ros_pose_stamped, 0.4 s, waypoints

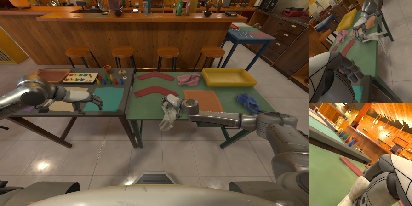R 629 -76 848, 33 31 -89, 65 61 45, 0, tips 18 45 133, 25 59 135, 6 59 135, -11 55 131. L 461 343 1000, 0 0 -100, -50 87 0, 69, tips 12 -8 134, 25 -94 135, 7 -93 135, -11 -94 131. Base. Head 0 50. Camera 132 1 1457, 64 0 -77, 0 -100 0
right_pose: {position: {x: 0.6287, y: -0.0756, z: 0.8476}, orientation: {x: 0.384, y: 0.893, z: 0.212, w: 0.096}}
right_gripper: {position: 0.0000}
right_thumb: {thumb_x: 0.0177, thumb_y: 0.0445, thumb_z: 0.1328}
right_index: {index_x: 0.0246, index_y: 0.0594, index_z: 0.1353}
right_middle: {middle_x: 0.0064, middle_y: 0.0593, middle_z: 0.1351}
right_ring: {ring_x: -0.0112, ring_y: 0.0546, ring_z: 0.1313}
left_pose: {position: {x: 0.4612, y: 0.3426, z: 0.9997}, orientation: {x: -0.256, y: 0.967, z: 0.001, w: 0.002}}
left_gripper: {position: 0.0692}
left_thumb: {thumb_x: 0.0116, thumb_y: -0.0081, thumb_z: 0.1341}
left_index: {index_x: 0.0250, index_y: -0.0937, index_z: 0.1355}
left_middle: {middle_x: 0.0066, middle_y: -0.0934, middle_z: 0.1354}
left_ring: {ring_x: -0.0115, ring_y: -0.0942, ring_z: 0.1314}
base: {forward: 0.0000, left: 0.0000, turn_left: 0.000}
head: {pan: -0.002, tilt: 0.871}

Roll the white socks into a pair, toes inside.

right_pose: {position: {x: 0.6412, y: -0.0581, z: 0.8481}, orientation: {x: 0.353, y: 0.910, z: 0.201, w: 0.080}}
right_thumb: {thumb_x: 0.0187, thumb_y: 0.0576, thumb_z: 0.1278}
right_index: {index_x: 0.0231, index_y: 0.0505, index_z: 0.1322}
right_middle: {middle_x: 0.0062, middle_y: 0.0561, middle_z: 0.1326}
right_ring: {ring_x: -0.0112, ring_y: 0.0555, ring_z: 0.1313}
left_pose: {position: {x: 0.4610, y: 0.3426, z: 0.9998}, orientation: {x: -0.256, y: 0.967, z: 0.001, w: 0.002}}
left_gripper: {position: 0.0693}
left_thumb: {thumb_x: 0.0114, thumb_y: -0.0077, thumb_z: 0.1340}
left_index: {index_x: 0.0250, index_y: -0.0941, index_z: 0.1355}
left_middle: {middle_x: 0.0065, middle_y: -0.0933, middle_z: 0.1355}
left_ring: {ring_x: -0.0114, ring_y: -0.0947, ring_z: 0.1313}
base: {forward: -0.0001, left: 0.0000, turn_left: 0.000}
